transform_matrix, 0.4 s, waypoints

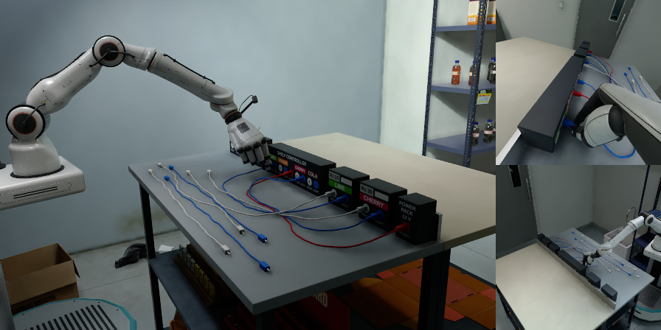R 738 -408 43, 37 -6 -93, -27 -96 -4, 0, tips 19 59 176, 23 79 179, 9 63 90, -15 60 80, -31 60 73. Base. Camera -208 -1604 492, 56 78 -28, 80 -60 -4
matrix: 0.891 -0.270 0.365 0.738 -0.267 -0.962 -0.059 -0.408 0.367 -0.045 -0.929 0.043; gripper: 0.000; thumb: 0.019 0.059 0.176; index: 0.023 0.079 0.179; middle: 0.009 0.063 0.090; ring: -0.015 0.060 0.080; little: -0.031 0.060 0.073
base: 0.000 0.000 0.000

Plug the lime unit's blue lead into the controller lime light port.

matrix: 0.889 -0.254 0.380 0.751 -0.251 -0.966 -0.059 -0.405 0.382 -0.043 -0.923 0.049; thumb: 0.023 0.076 0.170; index: 0.027 0.056 0.171; ring: -0.015 0.061 0.080; little: -0.030 0.059 0.073
